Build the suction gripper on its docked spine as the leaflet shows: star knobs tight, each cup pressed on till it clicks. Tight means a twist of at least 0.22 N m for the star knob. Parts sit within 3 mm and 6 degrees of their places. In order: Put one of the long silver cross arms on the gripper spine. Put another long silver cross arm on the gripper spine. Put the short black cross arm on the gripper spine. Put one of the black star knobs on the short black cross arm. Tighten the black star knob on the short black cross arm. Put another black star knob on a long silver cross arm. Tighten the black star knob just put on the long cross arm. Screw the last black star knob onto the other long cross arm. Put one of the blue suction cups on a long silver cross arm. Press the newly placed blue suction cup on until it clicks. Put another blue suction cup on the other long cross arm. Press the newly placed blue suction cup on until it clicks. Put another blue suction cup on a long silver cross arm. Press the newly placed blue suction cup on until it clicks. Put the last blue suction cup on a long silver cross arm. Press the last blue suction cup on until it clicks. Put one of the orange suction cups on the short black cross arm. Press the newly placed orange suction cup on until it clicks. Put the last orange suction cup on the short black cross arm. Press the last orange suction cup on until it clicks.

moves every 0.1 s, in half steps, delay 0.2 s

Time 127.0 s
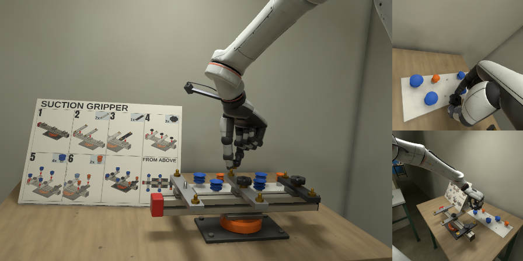C509 R531558492500600501555499584016t521541676i522593678m509564589r486560580l469559572e563449382

R452466410
R451472406
R451476406
R451480406
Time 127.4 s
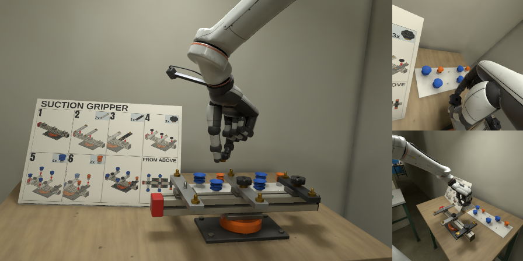C509 R519549471500600502555499584016t521541676i522593678m509564589r486560580l469559572e565442367

R451486406
R451492406
R452498410
R463508425
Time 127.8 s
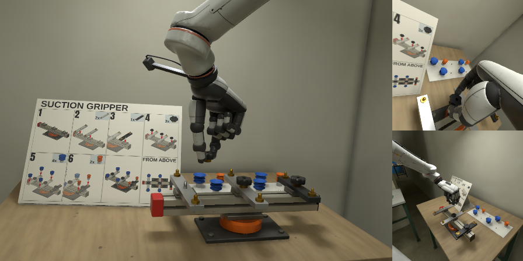C509 R509546453500600502555499584016t521541676i522593678m509564589r486560580l469559572e566440360

R472512447
R487510473
R498504491
hold
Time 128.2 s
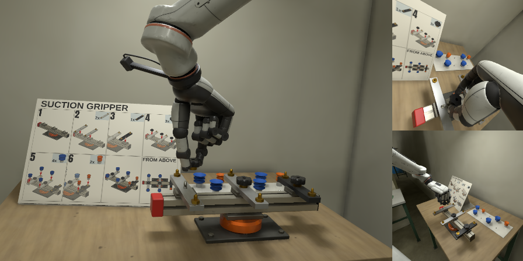C509 R501547438500600501555499584016t521541676i522593678m509564589r486560580l469559572e565440356

hold
hold
R492512500
R483524503498500500500
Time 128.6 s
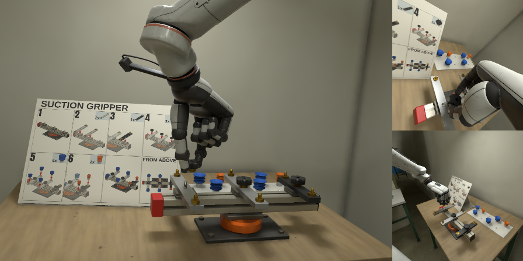C509 R501548438500600500555500584016t521541676i522593678m509564589r486560580l469559572e565440356

R485524503
R494518501
R500518498
R502518498
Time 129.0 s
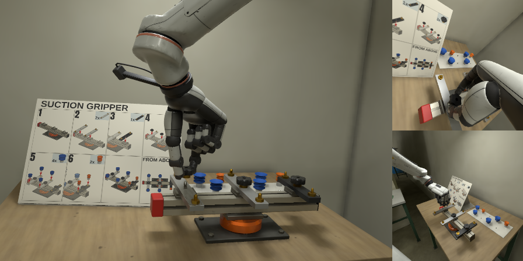C509 R498552439501600499555500584016t521541676i522593678m509564589r486560580l469559572e561441358

R502516500
R502514500500504500500
R502508498500530500500
R502502498502556500500
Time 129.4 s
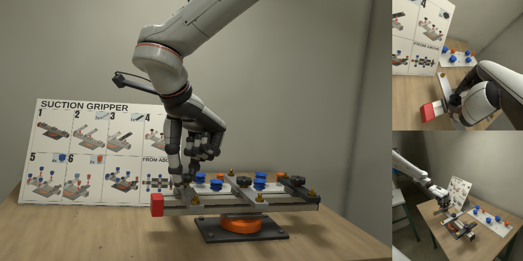C509 R498556439501600499555500584016t521541676i522593678m509564589r486560580l469559572e559442359

R500502500500566498500
R500500500500568498500
R502500498500568500500
R502500498498564500500
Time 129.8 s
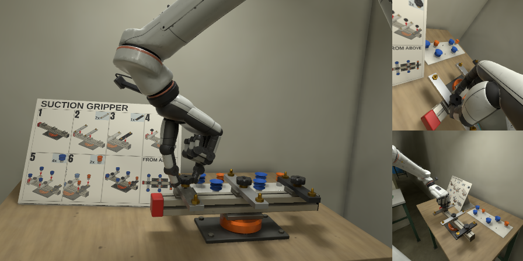C509 R498557439501600500587499549016t520541676i522594678m509564589r486560580l469559572e548448366

R500500498498540500500
hold
hold
R502500498
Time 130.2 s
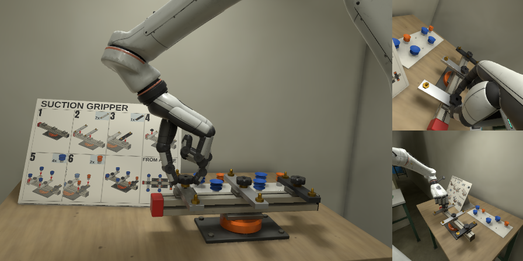C509 R498557439501600500598499521016t520542676i522594678m509564589r486560580l469559572e543452372

Rt501510498i501489498
Rt500503499i500496499
Rt500499500i500501500
Rt500499500i500501500
Rt500498500i500502500
Rt500498500
Ri500501500
hold
